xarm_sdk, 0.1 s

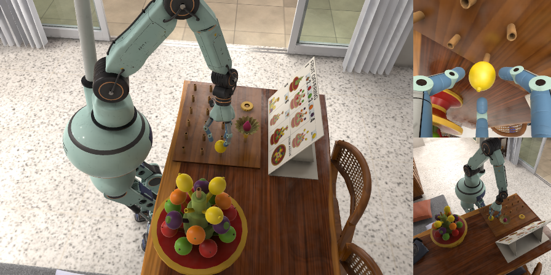R 327 -159 871, -15 -36 -92, 92 -38 0, 57, tips 0 -37 147, 32 18 146, -32 18 147. Base. Camera -29 -1016 1997, 21 60 -77, 95 -32 1
arm.set_servo_cartesian([327.0, -159.3, 871.1, -179.9, 22.9, 67.6])
arm.set_gripper_position(341)
arm.move_thumb(0.0, -36.9, 146.9)
arm.move_index(31.6, 17.8, 146.2)
arm.move_middle(-31.5, 18.0, 146.9)
base.move(0.0, 0.0, 0.0)

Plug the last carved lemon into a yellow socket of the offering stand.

arm.set_servo_cartesian([324.3, -166.6, 851.1, -180.1, 22.9, 67.6])
arm.move_index(31.7, 17.9, 146.2)
arm.move_middle(-31.4, 18.0, 147.0)
base.move(-0.1, 0.1, 0.0)
